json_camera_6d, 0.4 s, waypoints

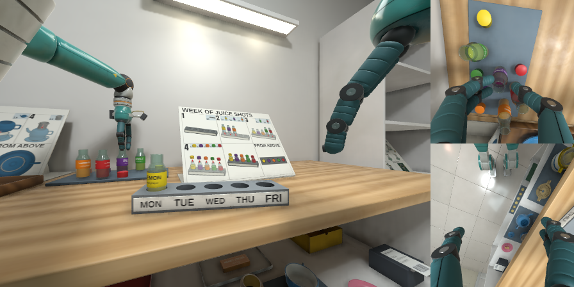R 188 -4 112, 0 100 0, -70 0 72, 126, tips 0 -75 146, 12 74 147, -12 74 147. L -348 10 545, 1 100 1, 38 0 -93, 30, tips 0 24 145, 12 -22 147, -12 -24 147. Base. Head 46 0. Camera 126, 0 -100 0
{"right": {"position": [0.188, -0.004, 0.112], "rotation": [-0.717, 0.002, -0.698, -0.698, -0.001, 0.717], "gripper": 0.126, "thumb": [0.000, -0.075, 0.146], "index": [0.012, 0.074, 0.147], "middle": [-0.012, 0.074, 0.147]}, "left": {"position": [-0.348, 0.010, 0.545], "rotation": [0.925, -0.010, 0.379, 0.379, 0.004, -0.925], "gripper": 0.030, "thumb": [0.000, 0.024, 0.145], "index": [0.012, -0.022, 0.147], "middle": [-0.012, -0.024, 0.147]}, "base": [0.000, 0.000, 0.000], "head": [0.799, 0.000]}

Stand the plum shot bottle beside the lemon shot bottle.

{"right": {"position": [0.188, -0.004, 0.112], "rotation": [-0.717, 0.002, -0.697, -0.697, 0.000, 0.717], "gripper": 0.126, "thumb": [0.000, -0.075, 0.146], "index": [0.012, 0.074, 0.147], "middle": [-0.012, 0.074, 0.147]}, "left": {"position": [-0.348, 0.017, 0.545], "rotation": [0.926, -0.010, 0.379, 0.379, 0.005, -0.926], "gripper": 0.014, "thumb": [0.000, 0.016, 0.145], "index": [0.012, -0.012, 0.147], "middle": [-0.012, -0.016, 0.147]}, "base": [0.000, 0.000, 0.000], "head": [0.798, 0.001]}
